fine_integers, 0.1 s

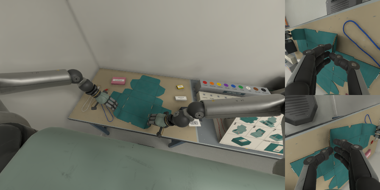R 332 -10 77, 10 52 -85, 16 83 53, 0, tips 0 -7 142, 23 11 146, 0 11 147, -23 11 146. L 388 281 77, -9 -54 -84, 16 82 -55, 0, tips 0 0 139, 23 -11 147, 0 -13 148, -23 -11 147. Base. Head 11 56. Camera 122 14 702, 55 11 -83, 19 -98 0
33152,-1027,7661,2832,29575,8534,17,0,-669,14231,2303,1075,14640,0,1118,14657,-2303,1089,14644,38791,28073,7674,-2864,-29557,8880,0,0,-33,13897,2303,-1060,14670,0,-1333,14758,-2303,-1126,14679,0,0,0,1932,9771

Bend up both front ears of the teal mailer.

33216,-794,7402,2828,29569,8584,841,0,-1492,14606,2303,1029,14648,0,1029,14648,-2303,1029,14648,38593,27969,7204,-2863,-29512,8871,1364,0,2166,14797,2303,-1104,14675,0,-1108,14676,-2303,-1103,14675,0,-8,-1,1932,9771
